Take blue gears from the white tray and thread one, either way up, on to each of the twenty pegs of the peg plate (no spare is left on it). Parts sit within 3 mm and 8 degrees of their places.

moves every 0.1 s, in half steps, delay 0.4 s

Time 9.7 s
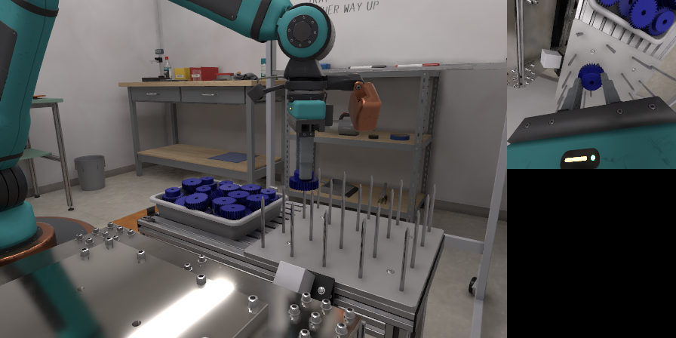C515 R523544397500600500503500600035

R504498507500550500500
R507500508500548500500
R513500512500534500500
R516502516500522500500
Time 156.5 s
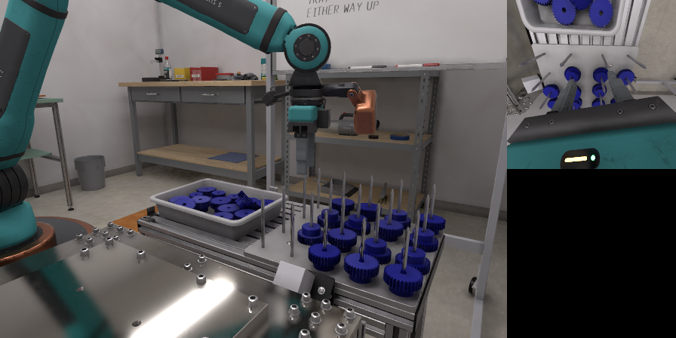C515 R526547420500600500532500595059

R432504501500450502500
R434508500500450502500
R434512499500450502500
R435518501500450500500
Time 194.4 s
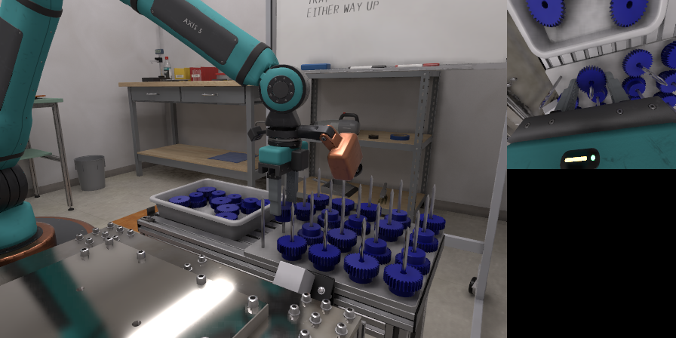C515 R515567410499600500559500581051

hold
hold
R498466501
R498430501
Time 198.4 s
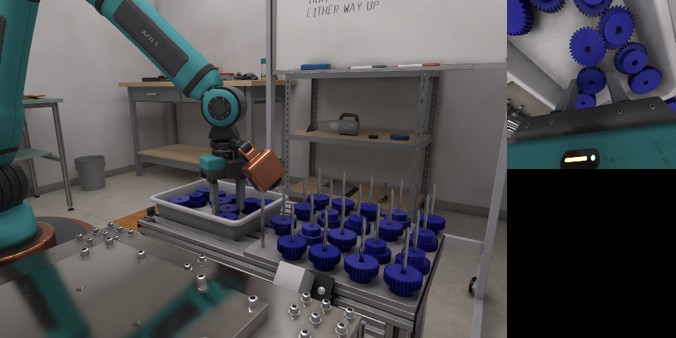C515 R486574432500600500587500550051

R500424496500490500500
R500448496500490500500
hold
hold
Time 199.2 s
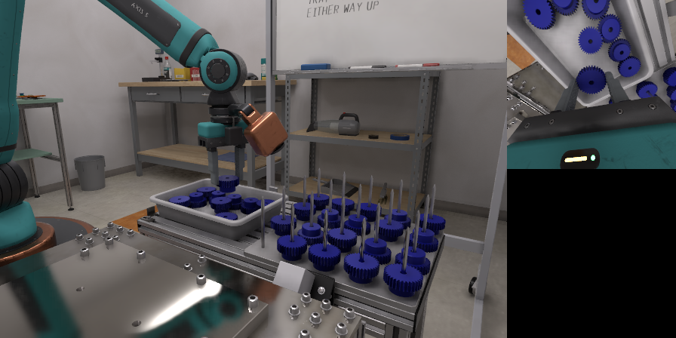C515 R486556431500600500584500554051

R526432445500478500500
R538434419500472500500
R549450397500468500500
R554468384500466500500
R556486379500466500500
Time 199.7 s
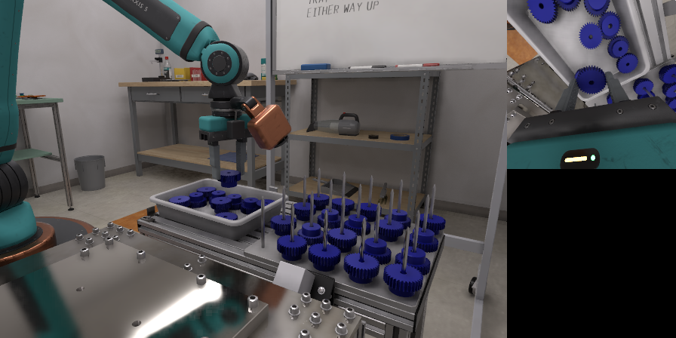C515 R488552429500600500582500558051

R555496383500468500500
R547500398499476499500
R535500420499484498500
R521498453
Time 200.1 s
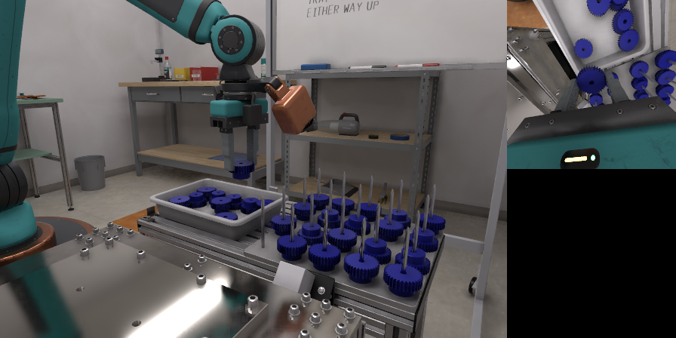C515 R496544412499600500570500572051

R510498477
hold
hold
hold
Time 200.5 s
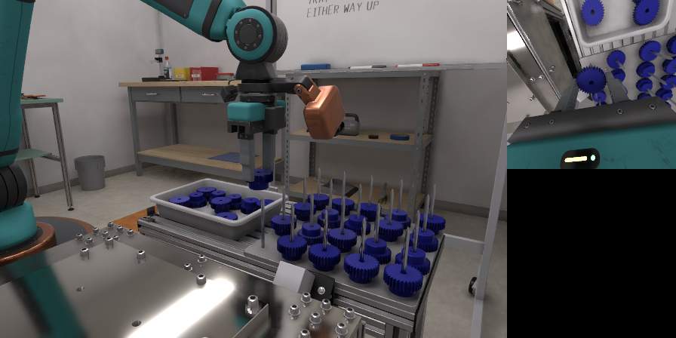C515 R503544396500600500560500580051

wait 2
R500508500
R500518500
R500526500
R498530501
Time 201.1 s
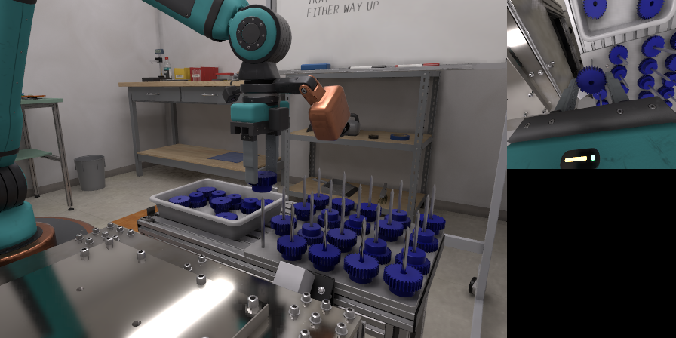C515 R504544394500600500559500581051

R498538501
R498552501
R498572501
R498586501
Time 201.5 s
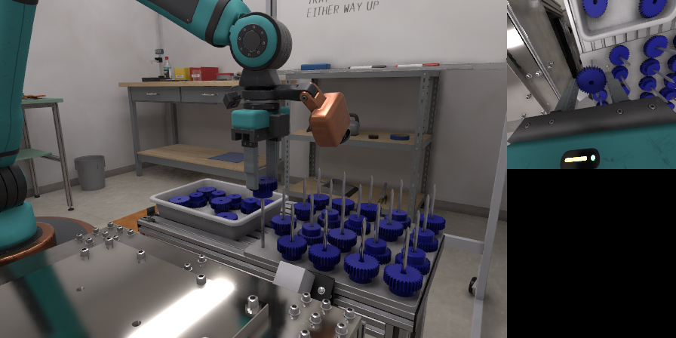C515 R505548394500600500559500581051

R498588501
R498582501
R498562501
R498542501500500500514
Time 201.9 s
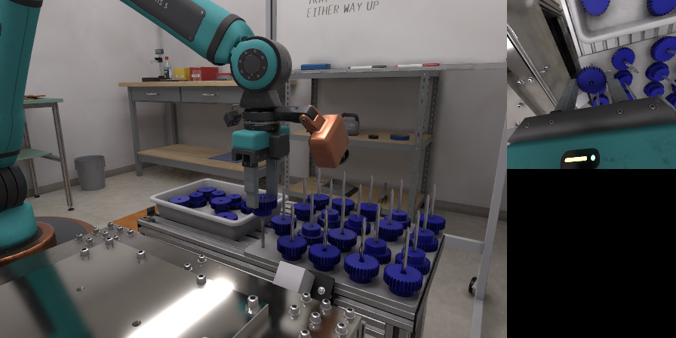C515 R505557394500600500559500581051

R498524501500500500508
hold
hold
hold
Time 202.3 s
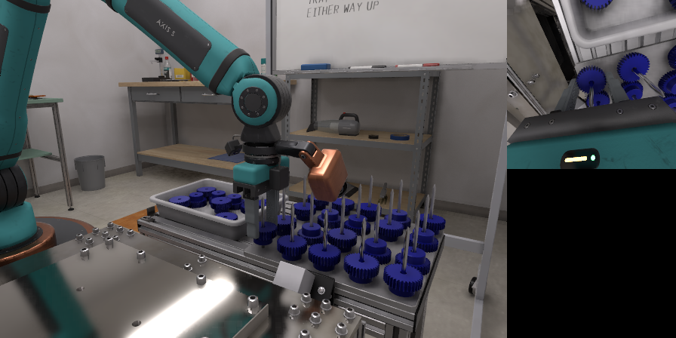C515 R505570394500600500559500581051

hold
R498466501
R498430501
R498390501
R500368500500500500540
R508358501500500500540
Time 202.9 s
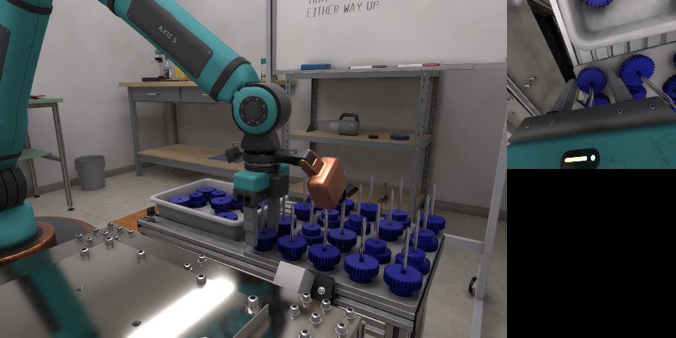C515 R504573394500600500559500581059

R518356504500500500540
R540362508500500500530
R563374511
R582392514
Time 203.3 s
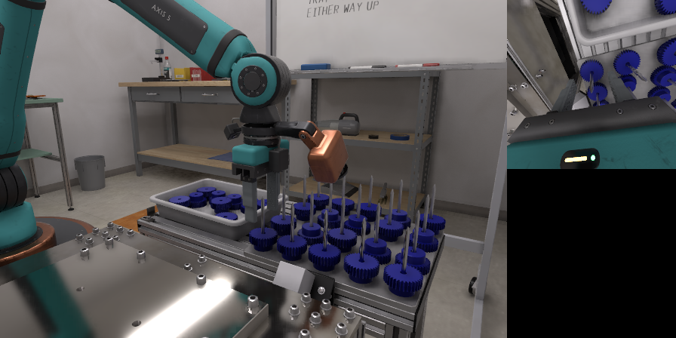C515 R504559394500600500559500581059

R589412517
R577436513
R558454512
R535474507
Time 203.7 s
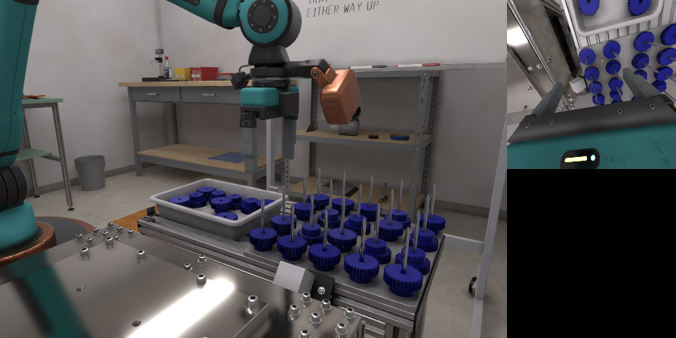C515 R510536395500600500559500581110

hold
hold
R500496500
hold
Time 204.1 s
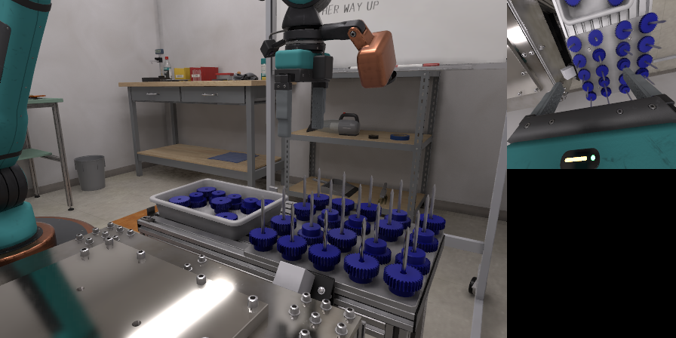C515 R523524397499600500559500581110

hold
hold
hold
hold
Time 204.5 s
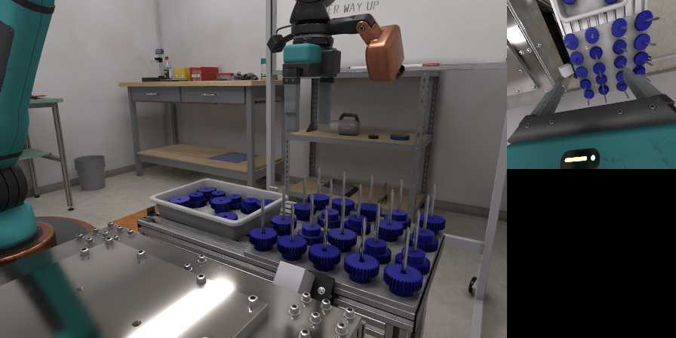C515 R525522398500600500559500581110

hold
hold
hold
hold
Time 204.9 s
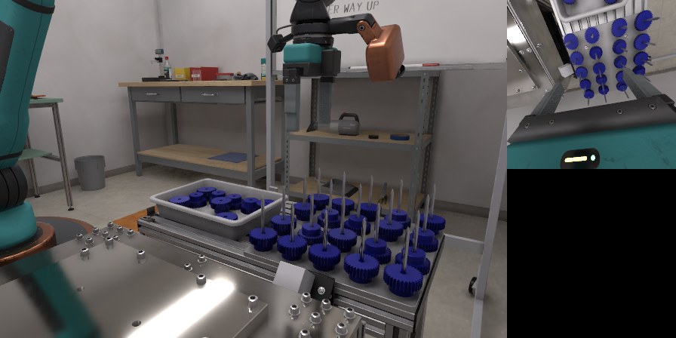C515 R525522398500600500559500581110

hold
hold
hold
hold
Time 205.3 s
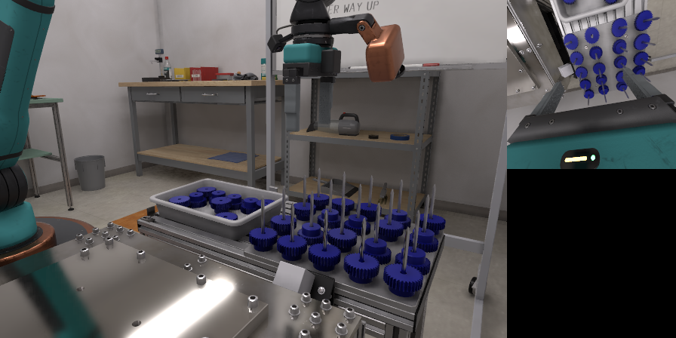C515 R525522398500600500559500581110

done
